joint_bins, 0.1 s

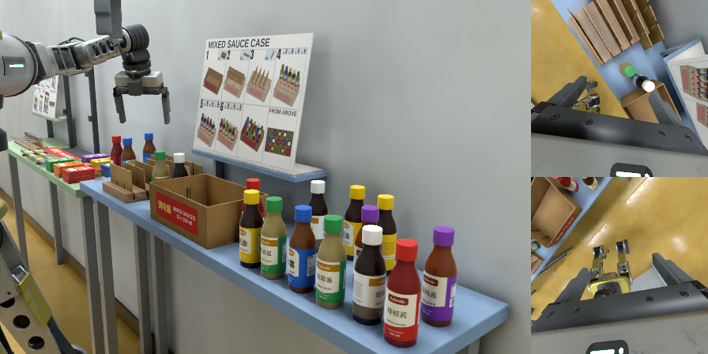R joints 153 40 -111 109 -40 98 -117, 307 -154 439, 0 0 -100, 0 -100 0, 110. L joints 106 83 -91 135 -90 108 -55, 308 353 244, 6 25 -97, 97 -26 -1, 110. Torso joints 429. Base. Camera 424 -977 390, 15 96 -23, 99 -15 0

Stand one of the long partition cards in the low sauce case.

127 128 128 127 128 128 127 255 128 127 128 127 128 128 128 255 128 129 128 128
